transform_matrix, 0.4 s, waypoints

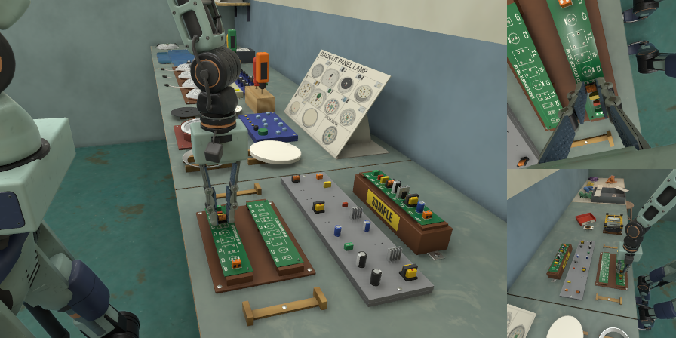R 375 44 54, 0 0 -100, -100 -4 0, 20. Base. Camera 305 -591 467, 18 88 -45, 98 -20 0
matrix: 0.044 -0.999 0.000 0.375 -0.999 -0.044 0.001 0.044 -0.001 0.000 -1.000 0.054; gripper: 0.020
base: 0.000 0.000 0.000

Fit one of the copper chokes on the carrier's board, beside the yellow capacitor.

matrix: 0.046 -0.999 0.001 0.375 -0.999 -0.046 0.001 0.044 -0.001 -0.001 -1.000 0.044; gripper: 0.012
